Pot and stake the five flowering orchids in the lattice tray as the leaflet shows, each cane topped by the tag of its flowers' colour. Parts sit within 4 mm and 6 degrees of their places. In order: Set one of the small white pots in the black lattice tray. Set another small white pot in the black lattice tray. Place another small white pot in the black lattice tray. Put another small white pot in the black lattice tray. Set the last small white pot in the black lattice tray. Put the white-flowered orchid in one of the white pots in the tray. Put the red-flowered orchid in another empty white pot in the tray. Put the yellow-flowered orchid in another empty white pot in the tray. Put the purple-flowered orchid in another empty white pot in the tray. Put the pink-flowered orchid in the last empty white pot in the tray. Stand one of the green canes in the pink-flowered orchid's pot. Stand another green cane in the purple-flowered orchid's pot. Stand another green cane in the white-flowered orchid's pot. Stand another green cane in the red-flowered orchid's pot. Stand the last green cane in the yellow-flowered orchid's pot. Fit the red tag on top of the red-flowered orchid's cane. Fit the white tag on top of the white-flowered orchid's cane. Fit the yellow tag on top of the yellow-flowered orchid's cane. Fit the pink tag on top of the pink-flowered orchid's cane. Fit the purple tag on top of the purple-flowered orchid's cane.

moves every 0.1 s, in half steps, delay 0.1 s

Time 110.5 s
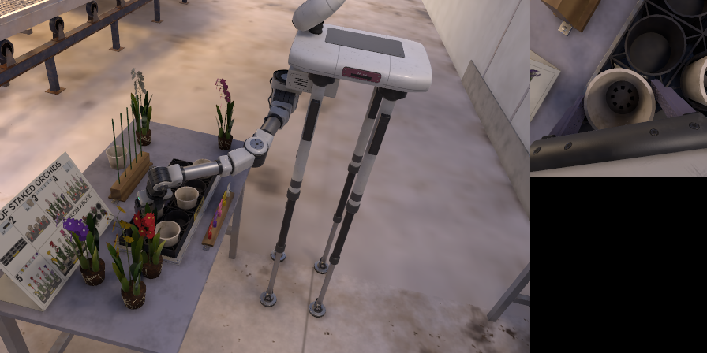C537 R433763527477591535583500556096e522708557

R502458498
R501436496500498500500
R500428498500494498500
R496426499500486498500
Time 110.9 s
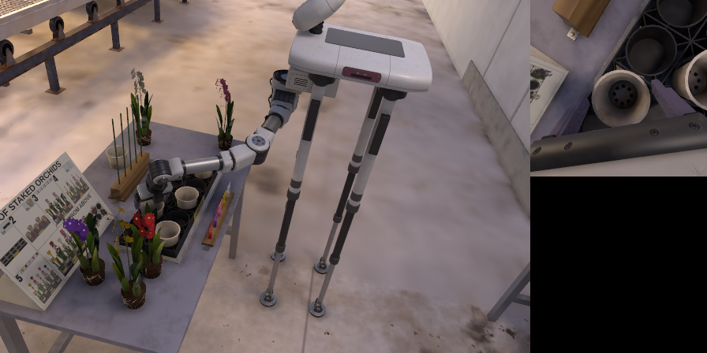C537 R433752527476591534582500558096e522702556

R494422501498478498500
R489414502496468499500
R485402503496456497500
R483394505498448498500
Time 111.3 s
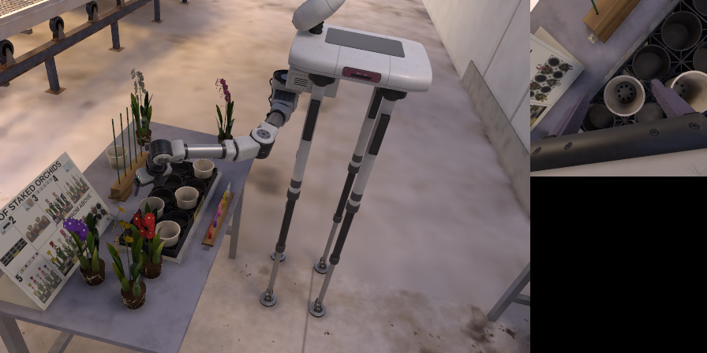C537 R431737527472592527570500572096e525696554

R480390506498446498500
R475394511499446496500
R468396518499446496500
R457404528499450496500
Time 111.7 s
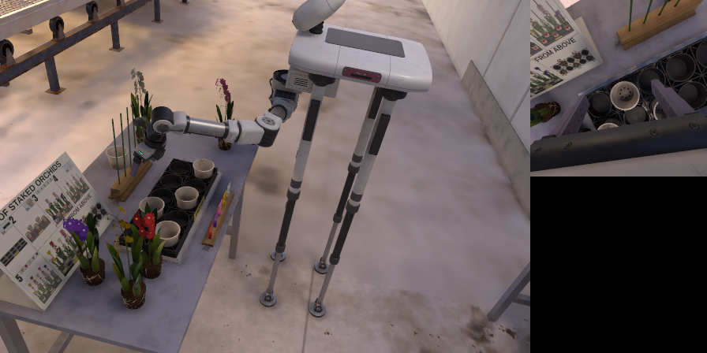C537 R425711529466593512532500595096e526680555

R448412536498452498500
R440422545498456498500
R434432552500460498500
R429442559500464500500
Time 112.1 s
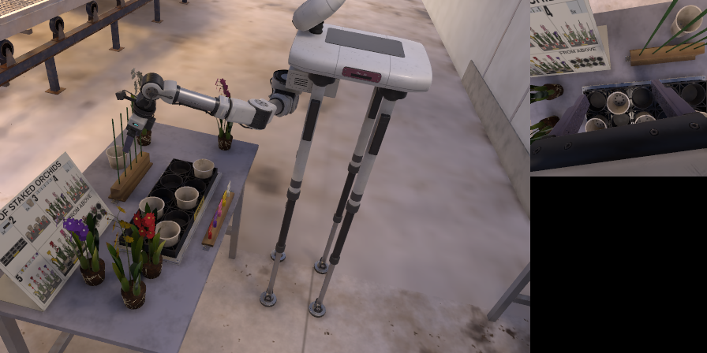C537 R413694538466594500500500600096e516668562

R424452562500468500500
R422458563498472500500
R421464565498474500500
R420470569500476502500
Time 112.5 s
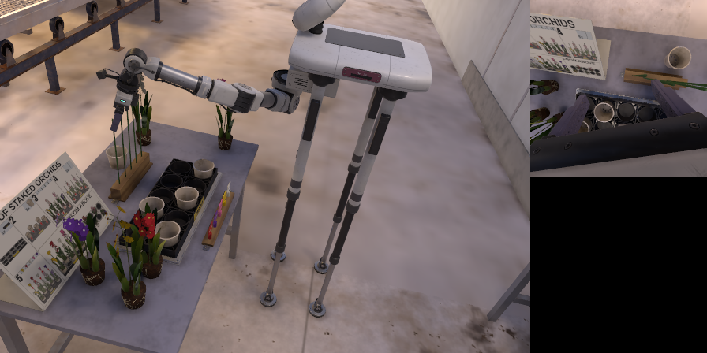C537 R399685550467594493480500598096e503662570

R420478571499474504500
R423492574497470505500
R429508579497464505500
R439528579496458507500
